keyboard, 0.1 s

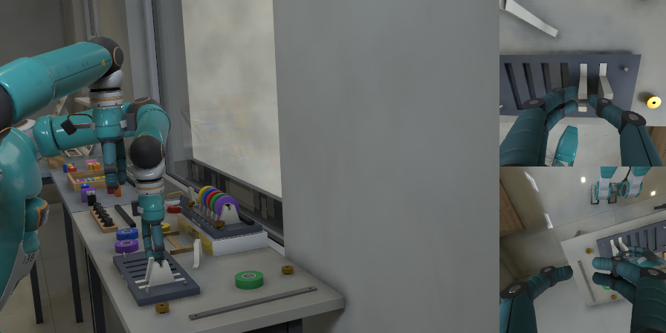R -259 224 1063, 0 100 0, -15 0 99, 25, tips 0 -22 130, 12 20 130, -12 20 130. L -227 421 1238, 0 100 4, 33 4 -94, 15, tips 0 16 145, 12 -15 147, -12 -15 147. Base. Camera 487, -1 18 98, 100 6 0

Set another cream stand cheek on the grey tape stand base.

L> d1 r4 w2 z4 thumb 0 4 0 index 0 -3 0 middle 0 -3 0
